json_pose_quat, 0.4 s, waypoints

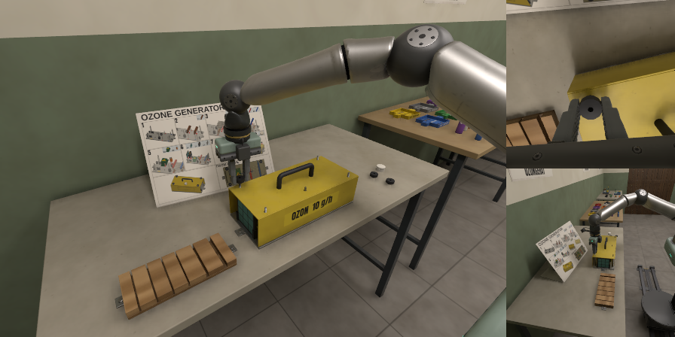R 662 195 133, 0 0 -100, -14 -99 0, 26. Base. Camera 129 468 511, 74 -44 -51, -52 -85 -1
{"arm": {"position": [0.662, 0.195, 0.133], "rotation": [0.000, -0.998, 0.070, -0.001], "gripper": 0.026}, "base": [0.000, 0.000, 0.000]}

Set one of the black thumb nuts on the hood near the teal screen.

{"arm": {"position": [0.662, 0.195, 0.127], "gripper": 0.000}}
